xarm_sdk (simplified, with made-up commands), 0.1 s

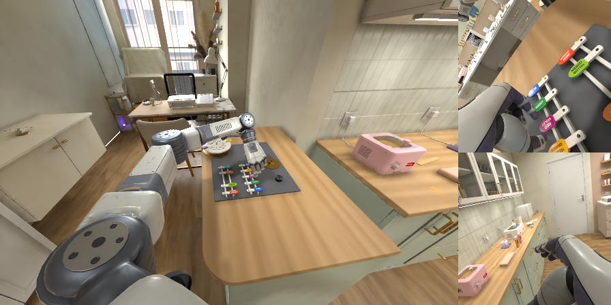R 406 -349 424, 73 41 -55, 62 -73 28, 96, tips 15 -12 123, 21 106 124, 4 106 125, -13 107 122, -28 104 102. L 567 327 43, 19 -15 -97, 62 78 0, 13, tips 15 -27 125, 15 -67 126, 7 -44 74, -9 -40 66, -21 -39 60. Base. Head 43 34. Camera 115 60 493, 61 56 -56, 68 -73 0
right.set_servo_cartesian([406.3, -348.7, 423.8, 152.7, -52.1, 62.2])
right.set_gripper_position(850)
right.move_thumb(14.9, -12.0, 123.1)
right.move_index(21.1, 105.6, 124.2)
right.move_middle(3.9, 106.3, 125.3)
right.move_ring(-12.6, 106.7, 121.6)
right.move_little(-28.1, 104.4, 102.2)
left.set_servo_cartesian([567.2, 327.1, 42.6, -179.8, 14.0, 141.7])
left.set_gripper_position(114)
left.move_thumb(14.8, -27.4, 124.6)
left.move_index(15.2, -66.7, 125.9)
left.move_middle(6.7, -43.8, 74.0)
left.move_ring(-9.5, -40.0, 65.9)
left.move_little(-21.0, -38.9, 59.7)
base.move(0.0, 0.0, 0.0)
head.move(42.9, 34.0)

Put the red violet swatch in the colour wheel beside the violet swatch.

left.set_servo_cartesian([567.2, 327.1, 31.6, -179.8, 14.1, 141.7])
left.set_gripper_position(116)
left.move_thumb(15.0, -27.7, 124.4)
left.move_index(15.1, -66.4, 125.8)
left.move_middle(6.6, -43.9, 74.2)
left.move_ring(-9.6, -40.0, 65.5)
left.move_little(-20.8, -38.8, 59.7)
head.move(42.8, 34.0)
